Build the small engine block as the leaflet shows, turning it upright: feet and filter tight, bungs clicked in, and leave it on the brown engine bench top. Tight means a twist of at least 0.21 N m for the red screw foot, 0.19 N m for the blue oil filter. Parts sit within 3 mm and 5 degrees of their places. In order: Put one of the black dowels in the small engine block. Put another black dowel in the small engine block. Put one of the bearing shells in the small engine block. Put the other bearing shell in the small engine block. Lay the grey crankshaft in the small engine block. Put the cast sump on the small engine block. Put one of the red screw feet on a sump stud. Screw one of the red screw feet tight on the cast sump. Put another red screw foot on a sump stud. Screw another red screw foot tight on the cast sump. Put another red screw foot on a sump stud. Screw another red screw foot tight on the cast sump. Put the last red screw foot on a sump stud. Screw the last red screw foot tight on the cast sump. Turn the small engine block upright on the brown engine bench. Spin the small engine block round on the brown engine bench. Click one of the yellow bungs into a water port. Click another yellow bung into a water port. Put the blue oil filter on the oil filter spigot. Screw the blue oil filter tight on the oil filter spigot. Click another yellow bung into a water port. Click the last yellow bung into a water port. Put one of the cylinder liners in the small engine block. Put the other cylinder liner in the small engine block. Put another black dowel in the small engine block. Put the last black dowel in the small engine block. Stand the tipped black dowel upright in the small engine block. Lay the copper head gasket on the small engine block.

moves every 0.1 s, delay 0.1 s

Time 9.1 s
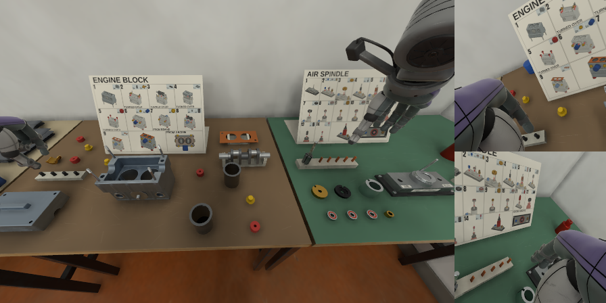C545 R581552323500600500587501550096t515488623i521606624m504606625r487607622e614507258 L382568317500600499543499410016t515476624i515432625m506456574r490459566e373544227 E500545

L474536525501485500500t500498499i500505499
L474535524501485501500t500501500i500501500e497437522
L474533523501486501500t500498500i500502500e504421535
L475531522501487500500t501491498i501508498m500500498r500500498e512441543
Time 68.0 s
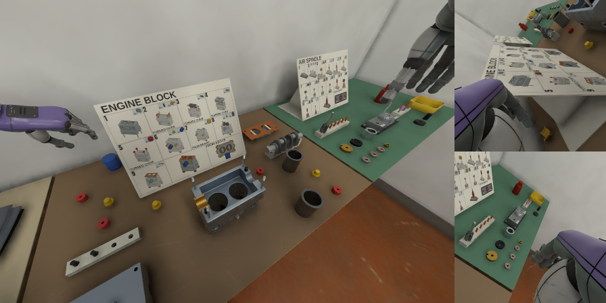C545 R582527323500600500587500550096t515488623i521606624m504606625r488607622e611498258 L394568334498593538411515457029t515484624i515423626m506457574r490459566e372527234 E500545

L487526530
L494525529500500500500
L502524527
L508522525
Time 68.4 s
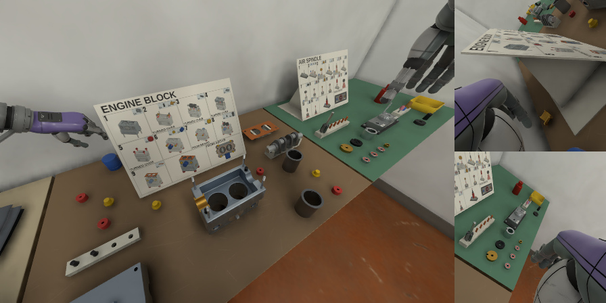C545 R582527323500600500587500550096t515488623i521606624m504606625r488607622e611498258 L390580348499593537411516458029t515484624i515423626m506457574r490459566e376525251 E500545

L514520522
L517517519
L519516517
L519514516
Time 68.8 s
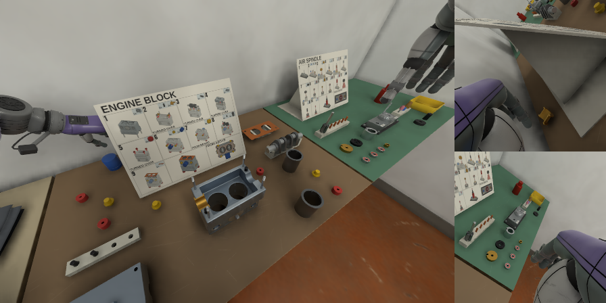C545 R582527323500600500587500550096t515488623i521606624m504606625r488607622e611498258 L396587356498593537411516457029t515484624i515423626m506457574r490459566e379527259 E500545

L520514516
L520515517e510514515
L519515516
L520516515
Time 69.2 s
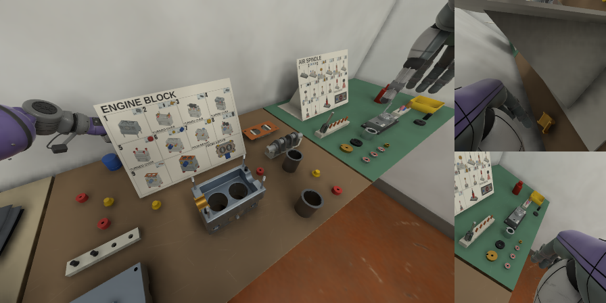C545 R582527323500600500587500550096t515488623i521606624m504606625r488607622e611498258 L406595364498593537411515457029t515484624i515423626m506457574r490459566e384533268 E500545

L520514516
L518513515
L513510511
L508506507e506508505
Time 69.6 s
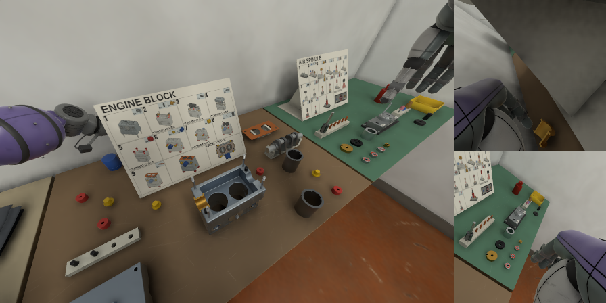C545 R582527323500600500587500550096t515488623i521606624m504606625r488607622e611498258 L412600369498593537411516457029t515484624i515423626m506457574r490459566e389535273 E500545

hold
hold
hold
hold
L505503504
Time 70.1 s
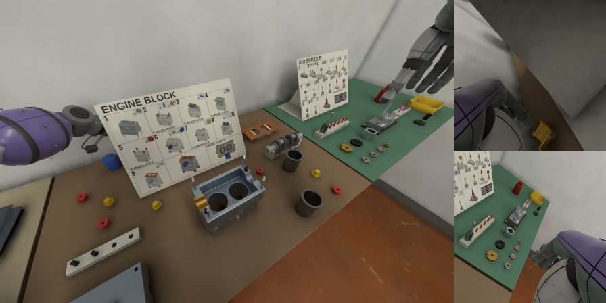C545 R582528323500600500587500550096t515488623i521606624m504606625r488607622e611498258 L414601371498593538411516457029t515484624i515423626m506457574r490459566e390538275 E500545

L509505508
L511507510
L510507509
L508509506
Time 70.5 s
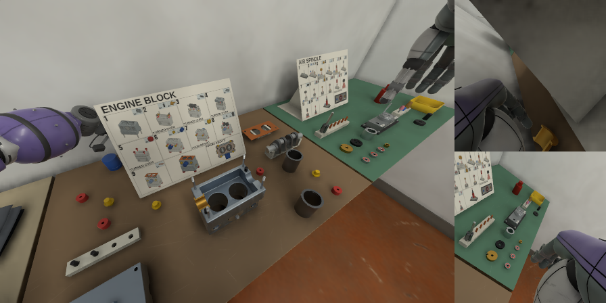C545 R582528323500600500587500550096t515488623i521606624m504606625r488607622e611498258 L417603374498593538411516457029t515484624i515423626m506457574r490459566e393539278 E500545

L504510503
L501510501
L500509500
L500506500
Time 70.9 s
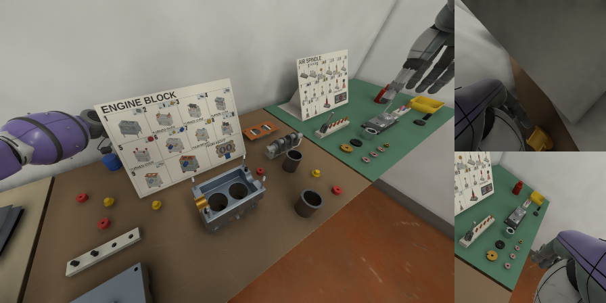C545 R582528323500600500587500550096t515488623i521606624m504606625r488607622e611498258 L419607375498593538411516457029t515484624i515423626m506457574r490459566e396542280 E500545

hold
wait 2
Lt500495500i500505500
hold
Lt500495500i500506500
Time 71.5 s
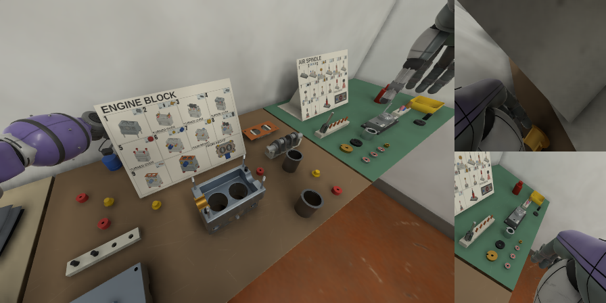C545 R582528323500600500587500550096t515488623i521606624m504606625r488607622e611498258 L419608375498593538411516457026t515482624i515425626m506457574r490459566e396543280 E500545

Lt500496500i500506500
Lt500496500i500506500
Li500506500
Lt500496500i500506500
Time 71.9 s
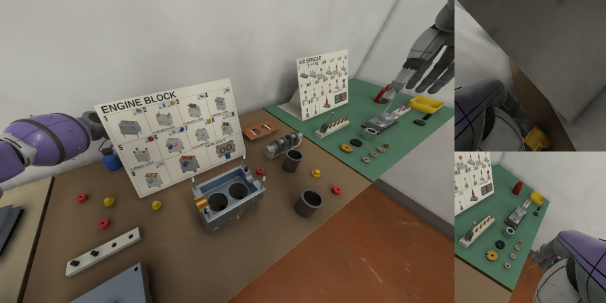C545 R582528323500600500587500550096t515488623i521606624m504606625r488607622e611498258 L419608375498593538411516457019t515477624i515430626m506457574r490459566e396543280 E500545

Lt500496500i500506500
Lt500499500i500503499
Lt500495499i500507498m500500499
Lt500490497i501511496m501500497r500500497
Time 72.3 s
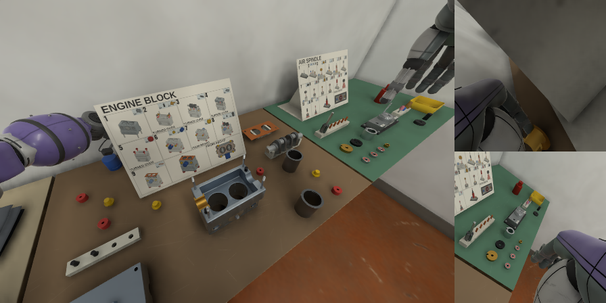C545 R582528323500600500587500550096t515488623i521606624m504606625r488607622e611498258 L419608375498593538411516457015t515476625i515434626m506457574r490459566e396543280 E500545

Lt501486496i502513496
L500498500i502512497m500500497r500500497
L500495500t501486497m500500497r500500497
L500492500m500500497
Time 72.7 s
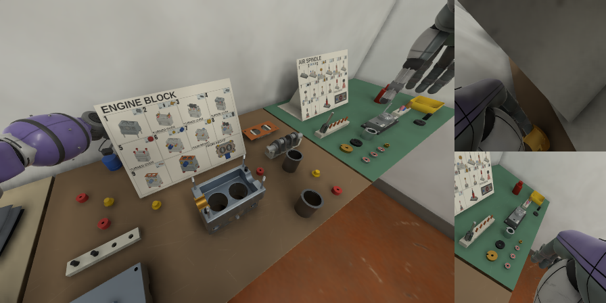C545 R582528323500600500587500550096t515488623i521606624m504606625r488607622e611498258 L419607375498593538411516457013t515474624i515436625m506456571r490459562e396542280 E500545

L500491500m500500497r500500497
L500493500
L500497500i502513496m500500497r500499497
hold
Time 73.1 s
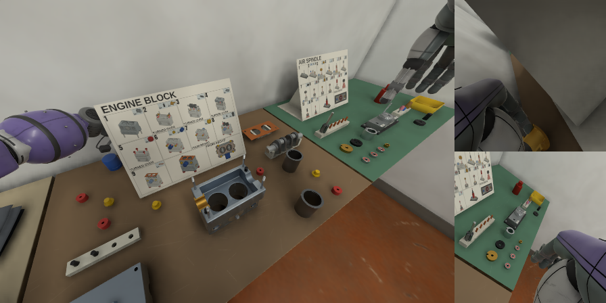C545 R582528323500600500587500550096t515488623i521606624m504606625r488607622e611498258 L419605375498593538411516457013t515474624i515435625m507456567r490459559e395541279 E500545

hold
L498498498m500499497r500499498
L495496496
L489492492
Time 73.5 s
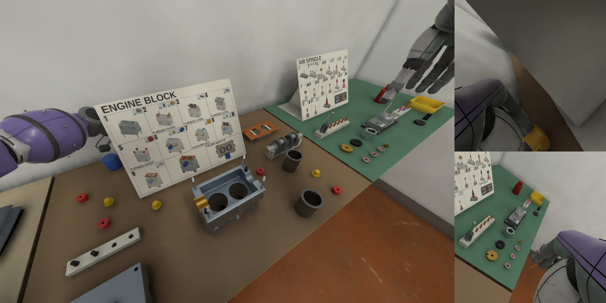C545 R582528323500600500587500550096t515488623i521606624m504606625r488607622e611498258 L418604374498593538411516457013t515474624i516436625m507456564r490458557e394540278 E500545

L486489488
L482486485
L482486485
L481486485
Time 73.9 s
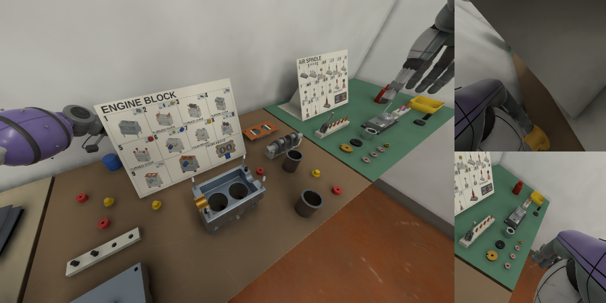C545 R582528323500600500587500550096t515488623i521606624m504606625r488607622e611498258 L412599369498593538411516457014t515474624i516436625m507455563r490458556e388537272 E500545

L481486484
L481485484
L481485484
L482486485
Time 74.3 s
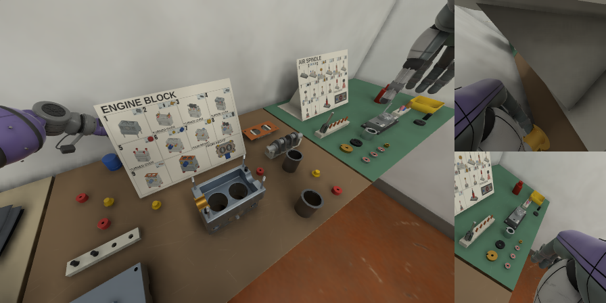C545 R582528323500600500587500550096t515488623i521606624m504606625r488607622e611498258 L405594363498593538411516457014t515474624i516436625m507455563r490458556e384535266 E500545

L482487485
L481486485
L481485485
L482485485500499500500
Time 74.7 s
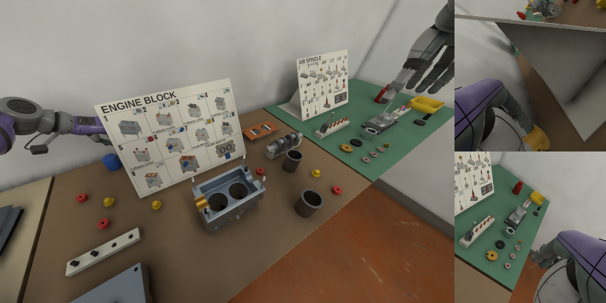C545 R582528323500600500587500550096t515488623i521606624m504606625r488607622e611498258 L396587356498593538411516457014t515474624i516436625m507455563r490458556e379532258 E500545

L481484485500498500500
L483481485499494500500t502487497r500499500
L484477486499490500500
L489476489500486500500
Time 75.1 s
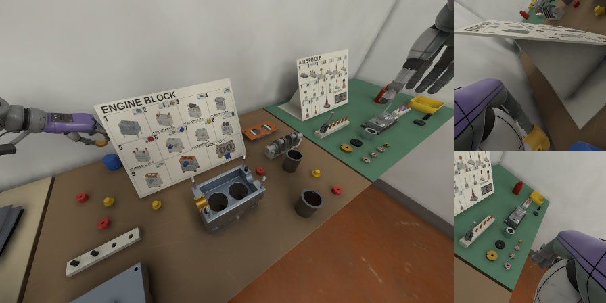C545 R582528323500600500587500550096t515488623i521606624m504606625r488607622e611498258 L389581350496593538413515454014t515474624i516436625m507455563r490457556e376530252 E500545

L494477493500483500500
L498478496500482500500
L499479498500482500500
L500481499500483500500
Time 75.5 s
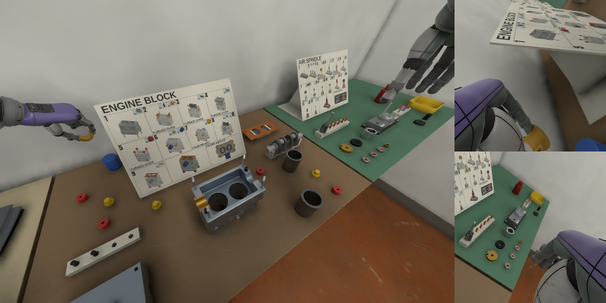C545 R582528323500600500587500550096t515488623i521606624m504606625r488607622e611498258 L385570347486593535428515432014t515474624i516436625m507455563r490457556e373527241 E500545

L501483499500484499500
L501487499500488499500
L500492500500493500500
L500496500
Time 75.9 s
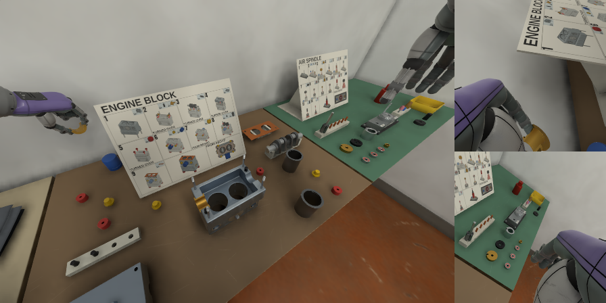C545 R582528323500600500587500550096t515488623i521606624m504606625r488607622e611498258 L385563346480593532443516419014t515474624i516436625m507455563r490457556e373526239 E500545

L500498500501499500500
hold
hold
hold
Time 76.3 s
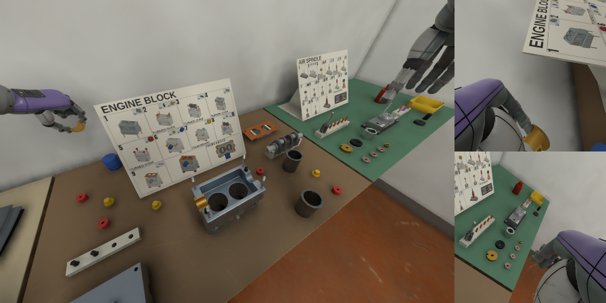C545 R582528323500600500587500550096t515488623i521606624m504606625r488607622e611498258 L385562346480592532445516418014t515474624i516436625m507455563r490457556e373526239 E500545

B498497505
B495492514
B491485524
L502499499 B487479533
B485474541
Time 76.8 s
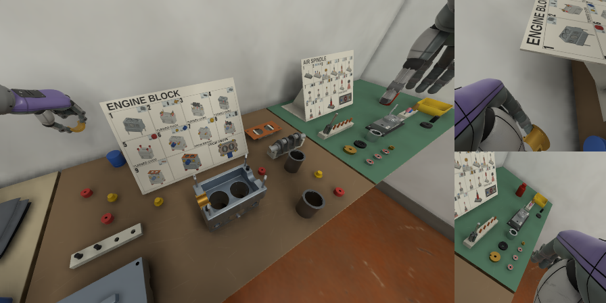C545 R582528323500600500587500550096t515488623i521606624m504606625r488607622e611498257 L385563346480593532445516418014t515474624i516436625m507455563r490457556e373526239 E500545

B482469549
B481466555
B480464557
B479463558
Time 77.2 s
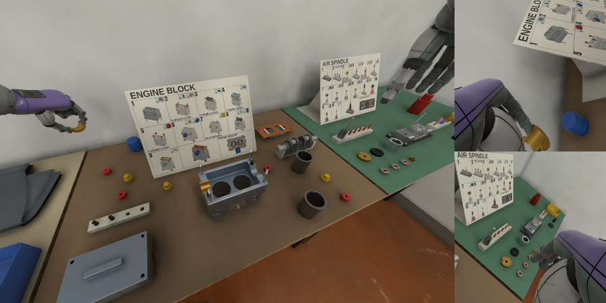C545 R582528323500600500587500550096t515488623i521606624m504606625r488607622e611498258 L385563346480593532445516418014t515475624i516436625m507455563r490457556e373526239 E500545

B479463559
B480464558
B481466555
B482469550
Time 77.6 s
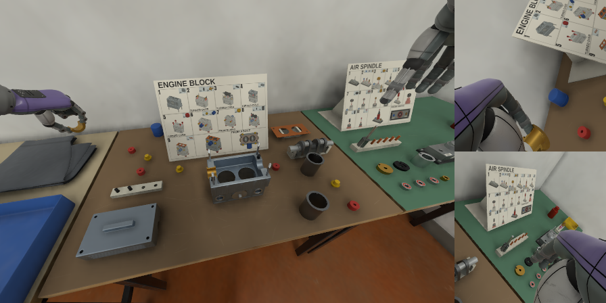C545 R582528323500600500587500550096t515488623i521606624m504606625r487607622e611498258 L385563346480592532445516418014t515474624i516436625m507455563r490457556e373526239 E500545

B485474542
B487478535
L499501501499500500500 B490484526
B494490517
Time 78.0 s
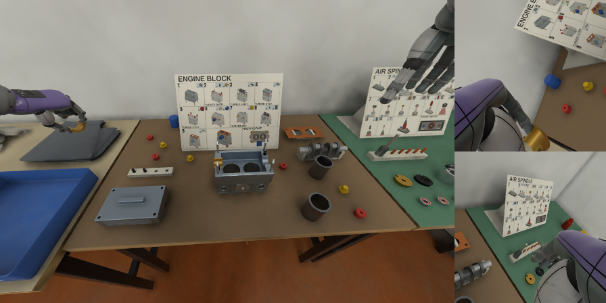C545 R582528323500600500587500550096t515488623i521606624m504606625r488607622e611498258 L385563346480592532445516418014t515475624i516436625m507455563r490457556e373526238 E500545

B498496507
hold
Lt502486497i501511497
hold
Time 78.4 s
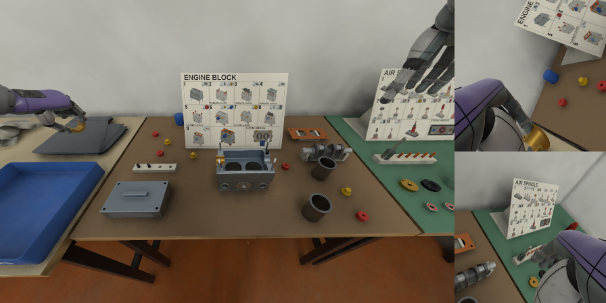C545 R582528323500600500587500550096t515488623i521606624m504606625r488607622e611498258 L385563346480593531445516418014t515474624i516436625m507455563r490457556e373526239 E500545

hold
hold
hold
L502504503
